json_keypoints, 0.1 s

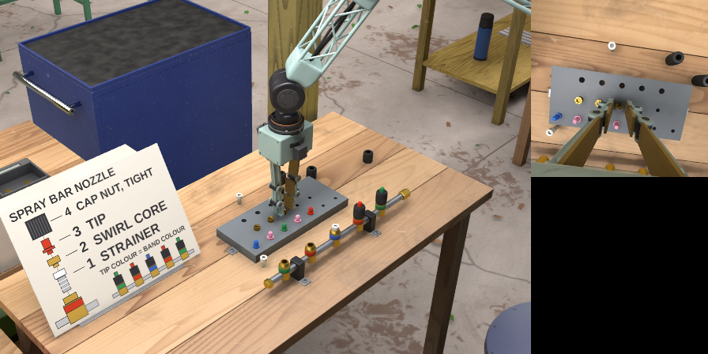R 898 66 57, 0 0 -100, -69 -72 0, 30. Base. Camera 890 1667 1248, 3 -82 -57, -100 -4 0
{"arm": {"points": [897.9, 65.5, 176.6, 915.0, 83.4, 56.5, 880.6, 47.7, 56.6]}, "base": [0.0, 0.0, 0.000]}

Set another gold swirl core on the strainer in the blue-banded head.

{"arm": {"points": [897.8, 65.5, 172.7, 915.0, 83.4, 52.7, 880.6, 47.7, 52.7]}, "base": [0.1, 0.1, 0.000]}
